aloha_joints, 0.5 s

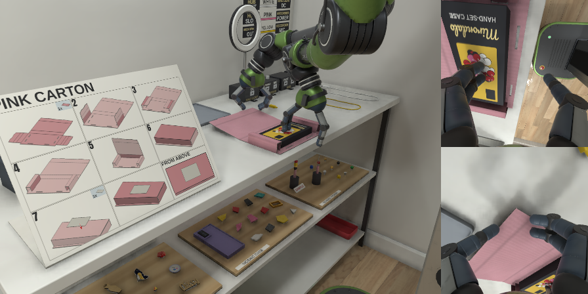R joints 2 22 50 35 -47 118, 616 -195 24, -2 -3 -100, -75 -66 3, 45, tips 0 -32 130, 12 30 130, -12 30 130. L joints -45 10 69 21 -102 43, 346 -83 31, 15 -1 -99, -99 5 -15, 99, tips 0 59 145, 12 -57 147, -12 -57 147. Torso joints 806. Base. Camera -123 840 429, 60 -69 -40, -76 -65 0
[-0.792, 0.170, 1.208, 0.370, -1.785, 0.746, 0.78, 0.000, 0.059, 0.145, 0.012, -0.057, 0.147, -0.012, -0.057, 0.147, 0.029, 0.377, 0.874, 0.603, -0.822, 2.065, 0.36, 0.000, -0.032, 0.130, 0.012, 0.030, 0.130, -0.012, 0.030, 0.130, 0.806, 0.000, 0.000, 0.000]

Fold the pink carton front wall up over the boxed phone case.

[-0.776, 0.196, 1.144, 0.388, -1.791, 0.720, 0.76, 0.000, 0.059, 0.145, 0.012, -0.054, 0.148, -0.012, -0.053, 0.148, 0.037, 0.248, 1.186, 0.564, -0.977, 2.160, 0.23, 0.000, -0.027, 0.129, 0.012, 0.030, 0.130, -0.012, 0.030, 0.130, 0.806, 0.000, 0.000, 0.000]
